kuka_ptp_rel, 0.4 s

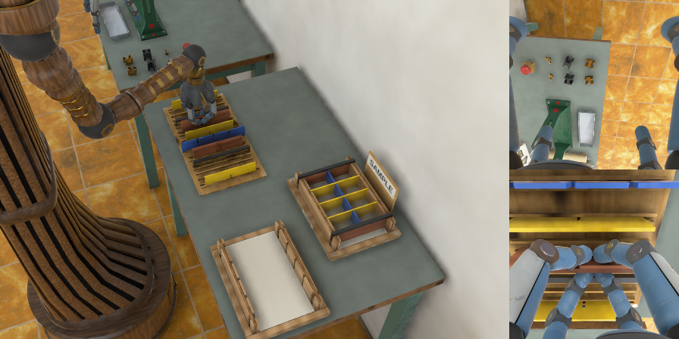R joints -70 17 41 81 -11 -93 -107, 521 114 59, 0 0 -100, -72 70 0, 14, tips 0 -17 177, 15 -3 176, -3 16 177, -16 3 176. L joints -51 -54 74 130 53 -98 52, 324 559 281, 8 -1 -100, -65 -76 -4, 195, tips 0 110 179, 110 0 179, 0 -110 179, -110 0 179. Torso joints 646. Base. Camera 183 -1350 1487, 23 61 -76, 94 -35 0

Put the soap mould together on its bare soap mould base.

R: PTP_REL {A1 -1.00, A2 -1.88, A3 2.30, A4 13.91, A5 0.12, A6 -11.70, A7 1.68}
R: GRIP(0.0)
R: SET_index({index_x 1.0, index_y 1.9, index_z 0.3})
R: SET_ring({ring_x -0.4, ring_y -2.5, ring_z 0.1})
L: PTP_REL {A1 -0.03, A2 0.02, A3 -0.03, A4 0.05, A5 -0.05, A6 -0.03, A7 0.07}
